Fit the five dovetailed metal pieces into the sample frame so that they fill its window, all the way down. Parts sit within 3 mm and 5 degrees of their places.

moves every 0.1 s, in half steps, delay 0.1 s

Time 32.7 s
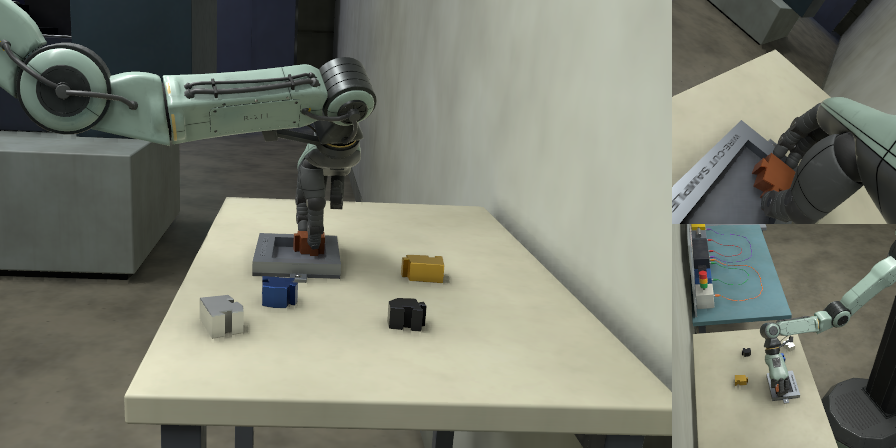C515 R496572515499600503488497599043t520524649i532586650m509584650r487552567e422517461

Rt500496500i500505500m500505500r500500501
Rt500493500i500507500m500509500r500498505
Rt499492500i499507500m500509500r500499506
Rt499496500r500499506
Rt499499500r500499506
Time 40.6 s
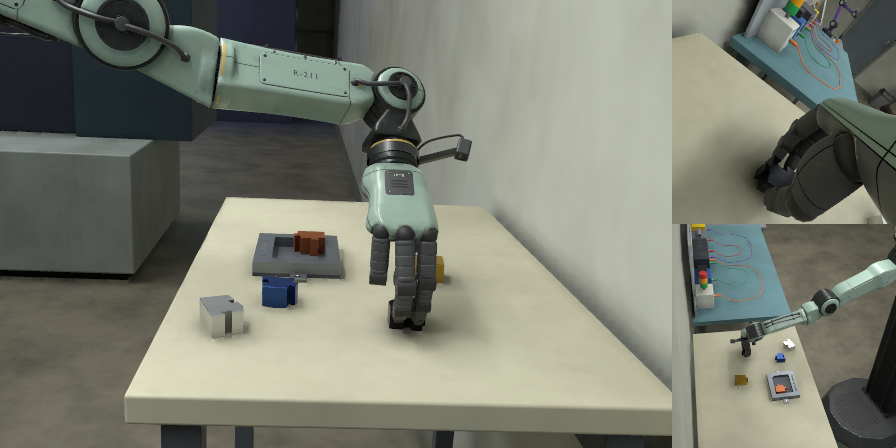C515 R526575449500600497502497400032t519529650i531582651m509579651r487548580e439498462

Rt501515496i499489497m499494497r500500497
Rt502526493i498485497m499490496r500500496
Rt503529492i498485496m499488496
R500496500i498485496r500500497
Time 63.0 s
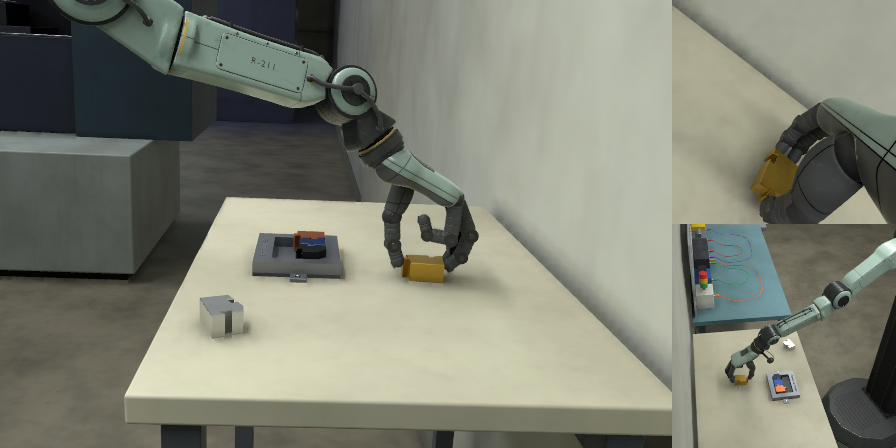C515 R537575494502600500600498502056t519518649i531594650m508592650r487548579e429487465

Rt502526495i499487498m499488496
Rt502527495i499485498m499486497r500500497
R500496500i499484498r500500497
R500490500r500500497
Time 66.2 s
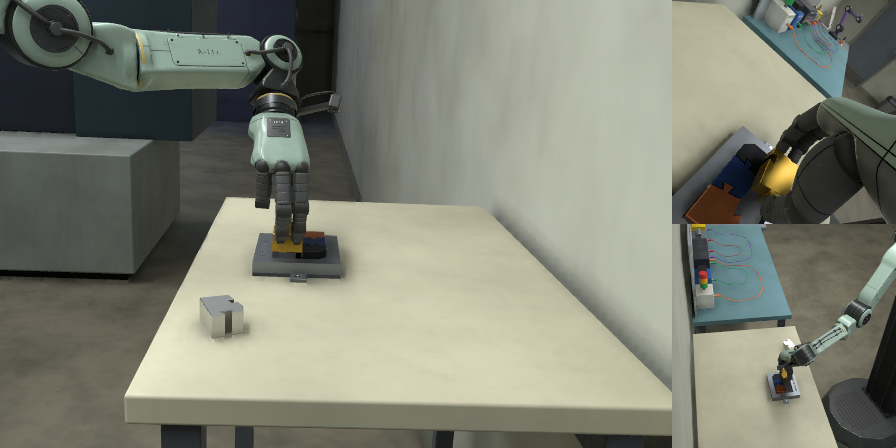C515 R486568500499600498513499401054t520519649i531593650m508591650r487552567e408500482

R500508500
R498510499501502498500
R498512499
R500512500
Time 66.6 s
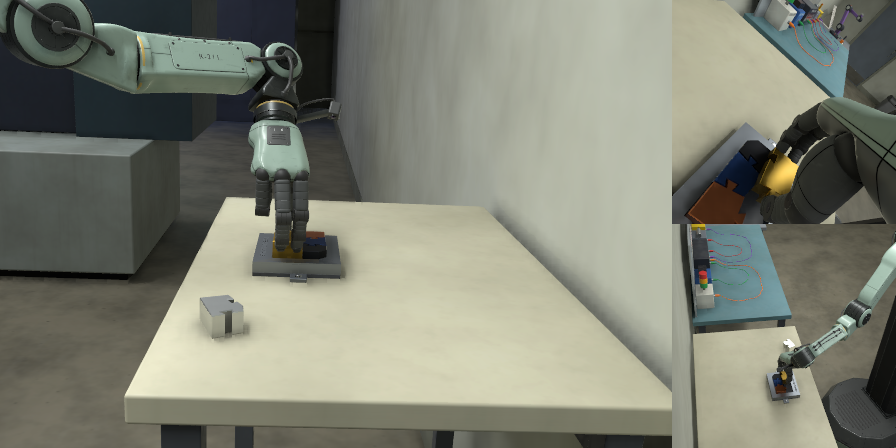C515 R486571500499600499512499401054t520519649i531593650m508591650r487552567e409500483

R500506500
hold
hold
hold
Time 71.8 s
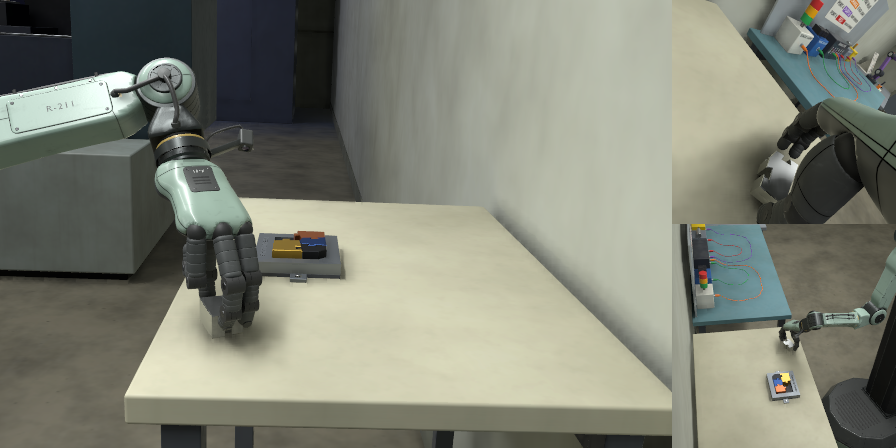C515 R471575442502600496549496413067t520513649i531599650m509599650r487548580e369530446

Rt500511500i500489500m500489500
Rt500504500i500495500m500498499
Ri499498500m499497499
Rt501514498i499495499m499493498r500501497
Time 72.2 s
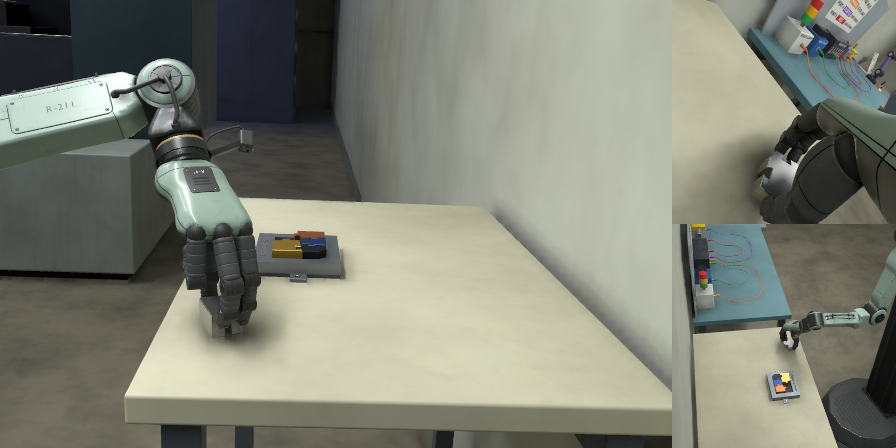C515 R471575442502600496549496413054t520519649i531591650m509593650r487548580e369530446

Rt501524496i498489498m499487497r500500496
Rt502527494i499487497m500486496
R500498500t502528494i499486497m500485496r500500497
R500496500m500485496r500500497
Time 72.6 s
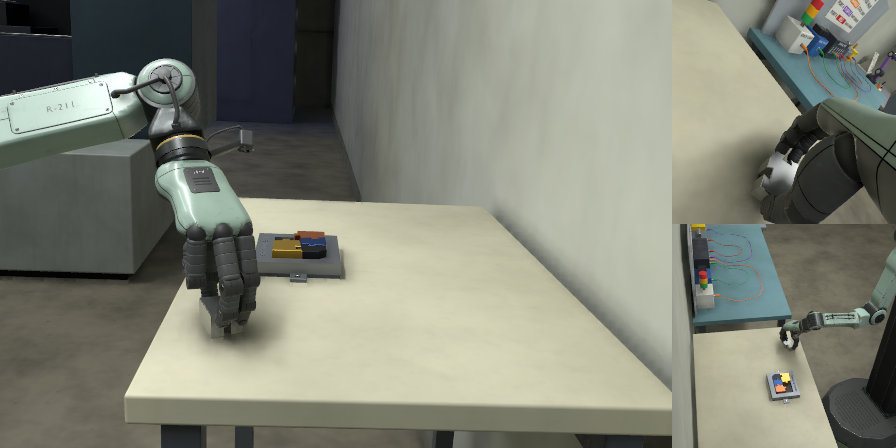C515 R471575442502600496549496413052t520520649i531590650m508591650r487548576e369530446

R500488500r500500497
R500470500501502498500r500501497
R500454506501504498500r500501497
R507448532500508500500
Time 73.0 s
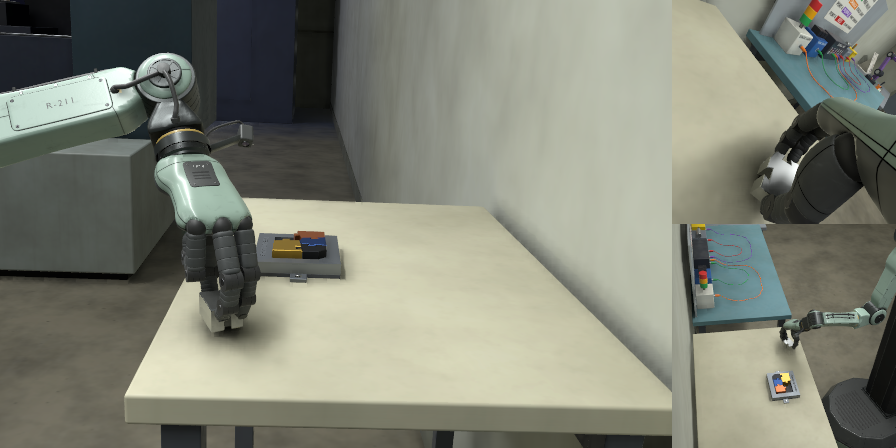C515 R471571442503600496548496412052t520520649i531590650m509591650r487549572e370530446

R514452561499510502500t501528494r500501497
R522466591499512502500
R524480610500516500500
R524490617500516500500r500501498
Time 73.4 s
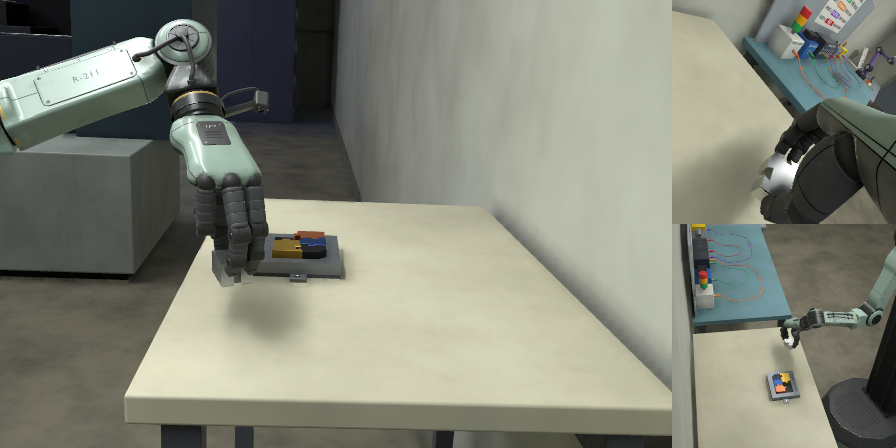C515 R474562457502600496540495409052t519520649i531590650m509591650r487550569e381526455

R524496617499516502500
R524498617502516501500
R523498614502516501500
R520500603502514501500
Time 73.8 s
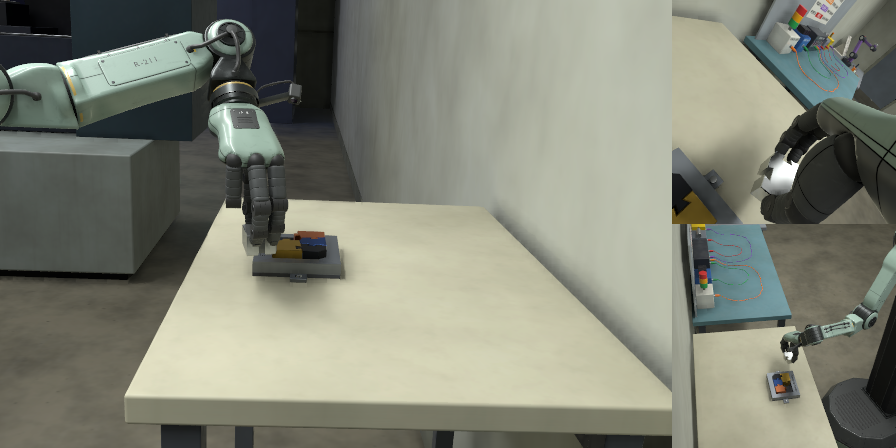C515 R479562483502600495528495404052t519520649i531590650m509591650r487551567e395515471

R518500590502512501500
R517502579502510501500
R516502570503508499500
R514504563503508499500
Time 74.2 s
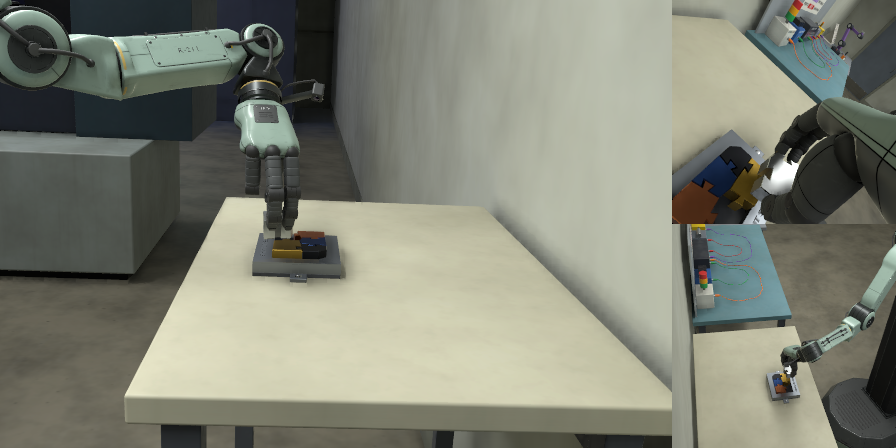C515 R483562502501600495519494402052t519520649i531590650m509591650r487551567e405502484

R511508552502508501500
R508510540502506501500
R504508522
hold
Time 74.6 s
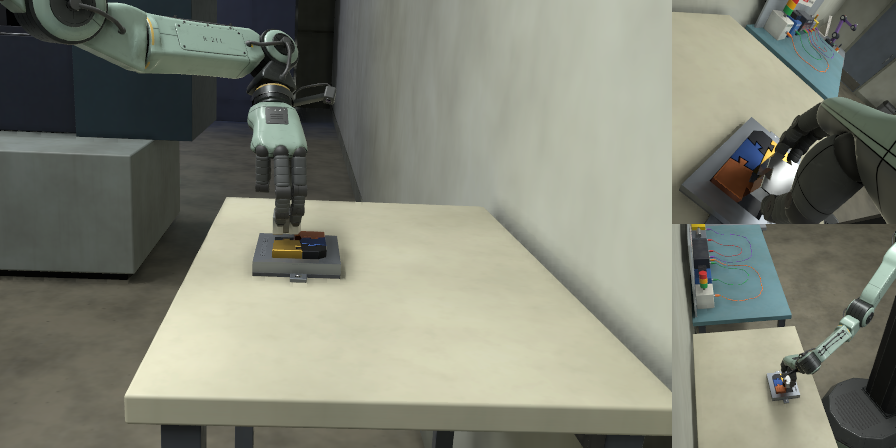C515 R485564513500600495514495401052t519520649i531590650m509591650r487551567e412490493

hold
hold
R500500500
R500502500
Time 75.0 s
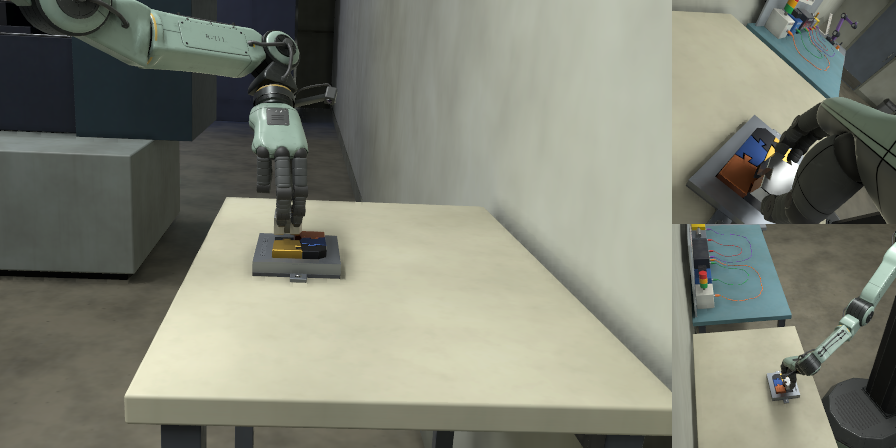C515 R485564513501600496514496401052t519520649i531590650m509591650r487551567e411490492

R501504498502502501500
R501506498501502503500
R503506499
R502508501
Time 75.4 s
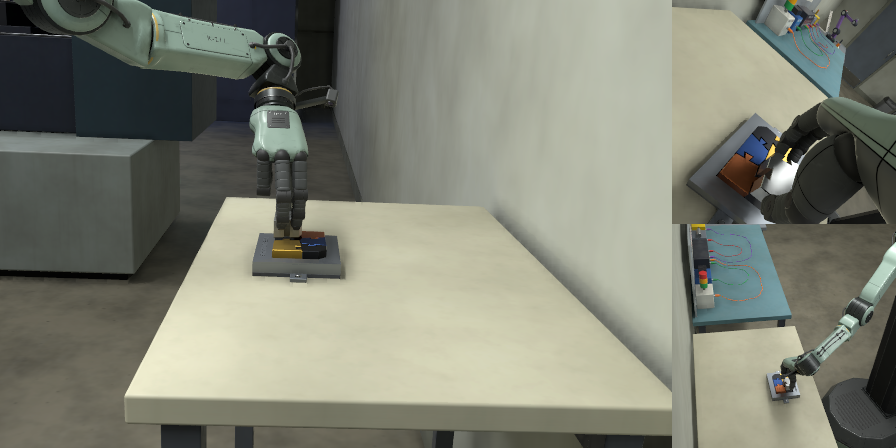C515 R485566513499600496513496401052t519520649i531590650m509591650r487551567e413488493

R500510500
R500510500
R501514498
R501512498
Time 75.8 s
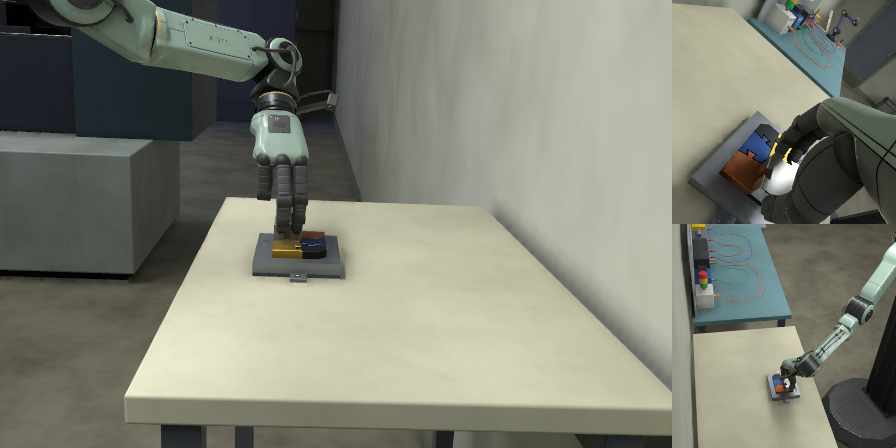C515 R486568513499600496513496401052t519520649i531590650m509591650r487551567e414486494

R501508498
R500504500
R500500500
hold
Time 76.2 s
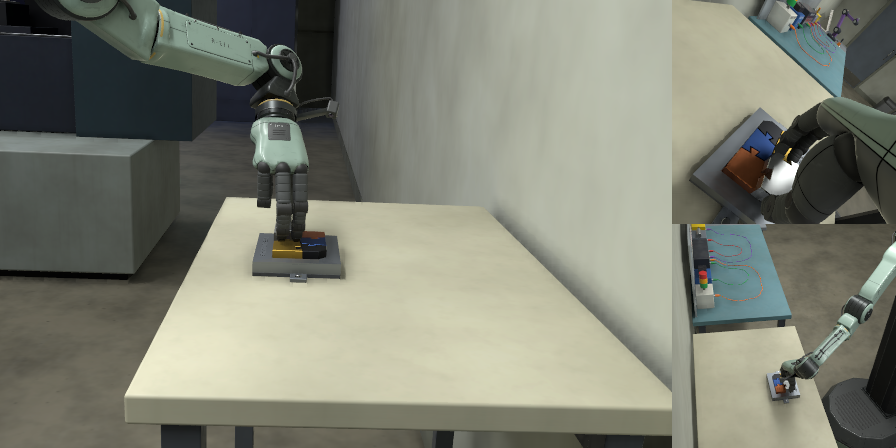C515 R486570513499600496513496401052t519520649i531590650m509591650r487551567e415485494

hold
R500500500t502517497i499492499m499491498
Rt500503500i500499500m500498500
Rt500499500i500501500m500501500
hold
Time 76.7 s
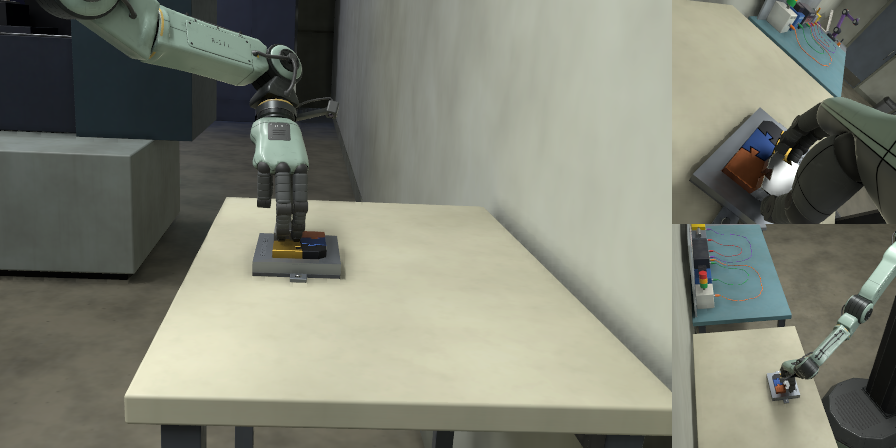C515 R486570513500600496513496401054t519518649i531590650m508591650r487551567e415485494

Rt500501500i500501500m500501500
Rt500500499i500501500m500501500
Rt500496500i500505500m500504500r500499502
Rt500493500i500508500m500508500r500499506
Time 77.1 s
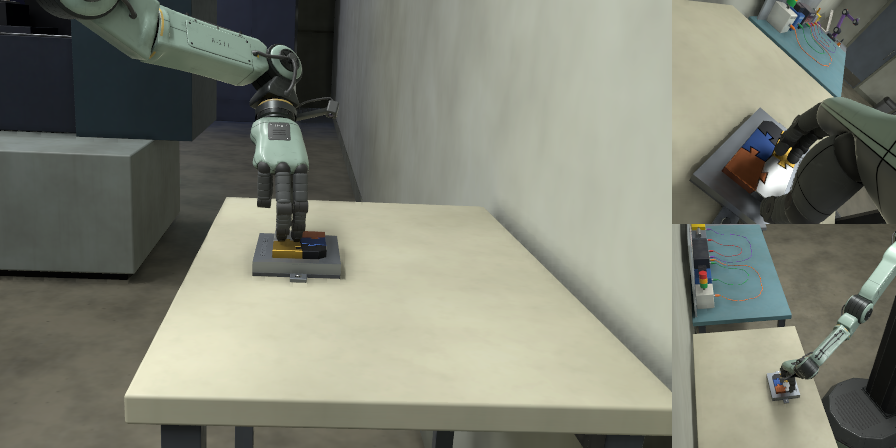C515 R486570513500600496513496401055t519518648i531592650m508593650r487551567e415485494

Ri500508500r500498509
Rr500498508
Rr500499506
Rr500500504
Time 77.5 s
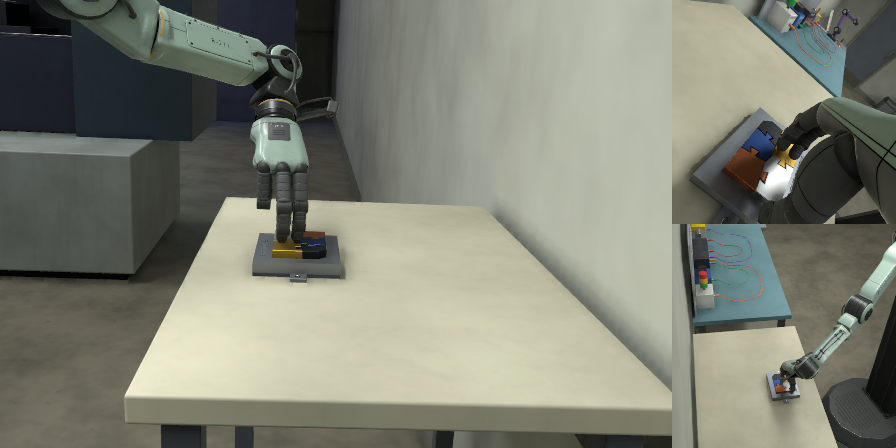C515 R486570513499600496513496401069t519512649i531600650m508600650r487548576e415485494

hold
hold
hold
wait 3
R502480501500498500500t500498500i500503500m500503500
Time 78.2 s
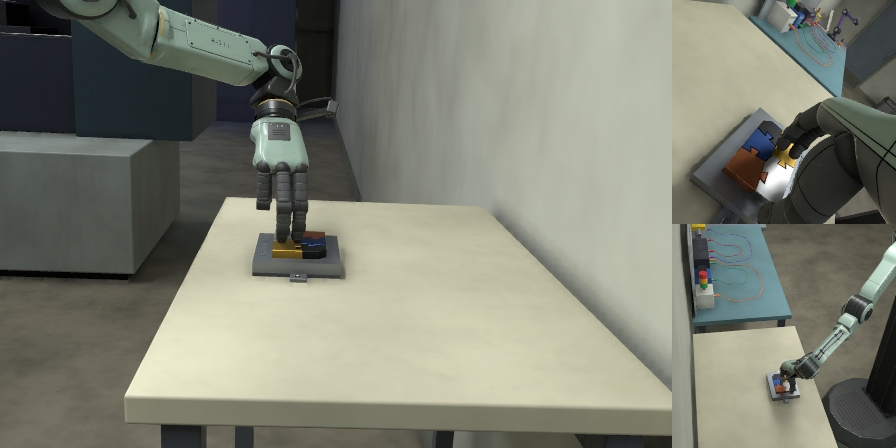C515 R486570513499600496513496401070t519512649i531600650m508600650r487549579e415485494

R502462501500496500500t500495500i500505500m500506500
R500460500500488500500
R498466499500478500500
R498470499500472500500
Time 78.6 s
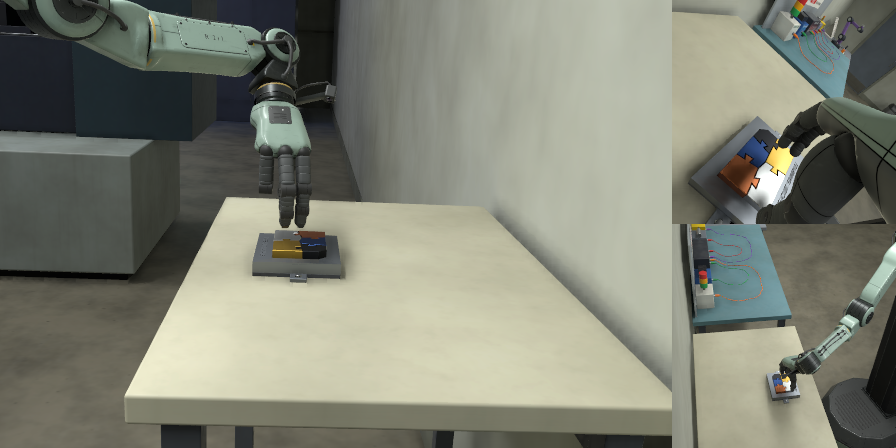C515 R486562513500600496522497403079t519507649i531605650m508606650r487549579e409495490

R500468500500468500500
R500462500500462500500
R498456499500458500500
R498454499500456500500
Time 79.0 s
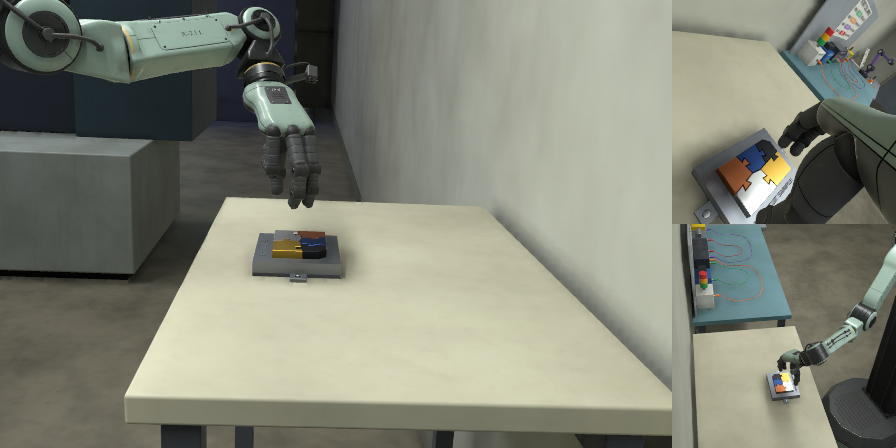C515 R486554513500600497548497412080t519507649i531605650m508606650r487549579e401505485

R500456500500456500500
R500464500498464499500
R500472500501474498500
R500484500500484500500
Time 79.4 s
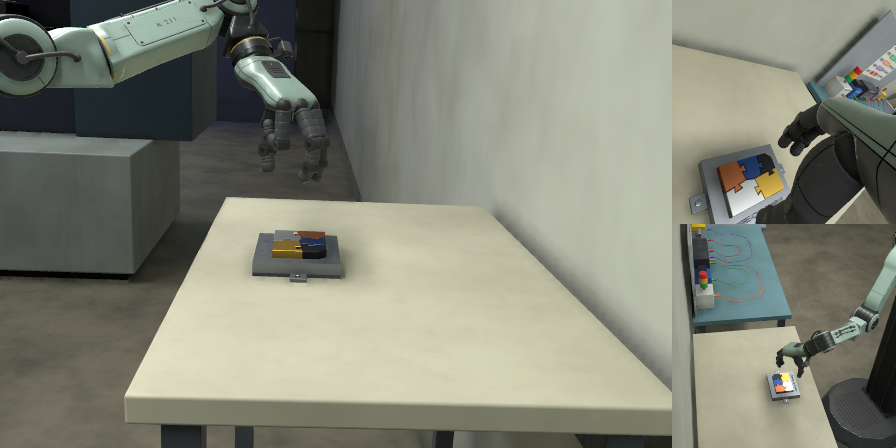C515 R486546513502600497570497429080t519507649i531605650m508606650r487549579e396511480

hold
hold
hold
hold
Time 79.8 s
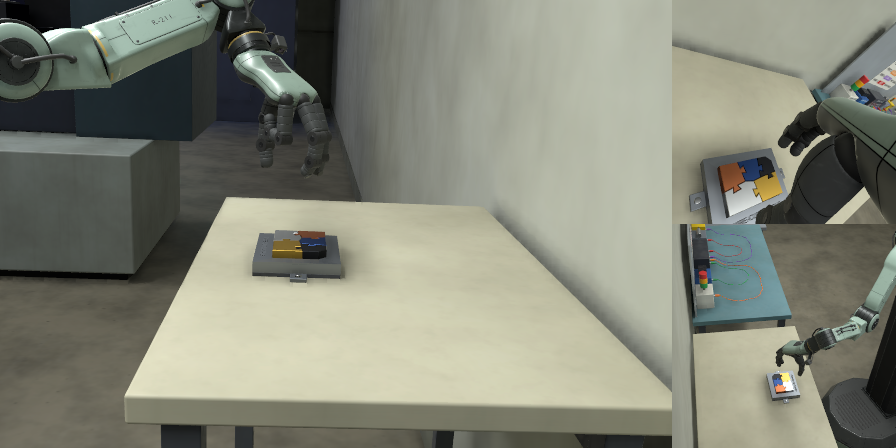C515 R486545513501600497572497431080t519507649i531605650m508606650r487549579e396511480

hold
R500500500
hold
hold
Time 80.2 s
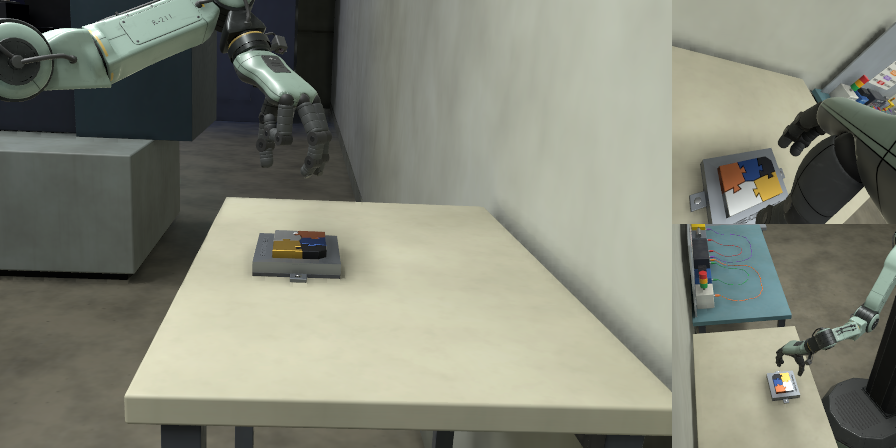C515 R486545513501600497572497431080t519507649i531605650m508606650r487549579e396511480

hold
hold
hold
hold
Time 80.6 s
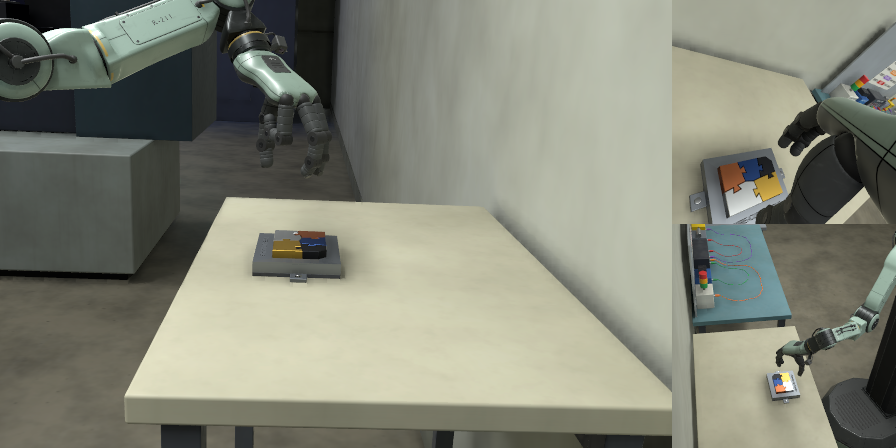C515 R486545513501600497572497431080t519507649i531605650m508606650r487549579e396511480

done
